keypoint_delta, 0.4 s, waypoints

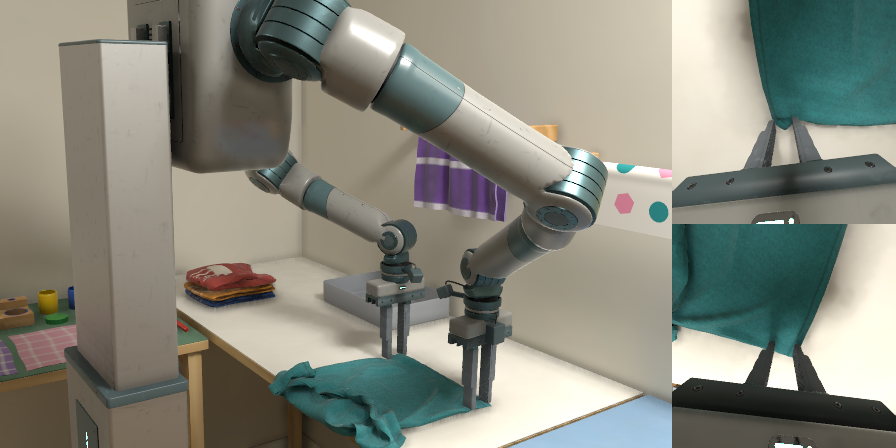R 274 612 1339, -1 100 0, 78 1 62, 34. L 134 612 1583, 0 100 0, -84 0 -55, 31. Base. Camera 631, 0 20 98, 100 -1 0

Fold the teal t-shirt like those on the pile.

R501501500503500502496500496 L500500500503500501496500496 B500500500
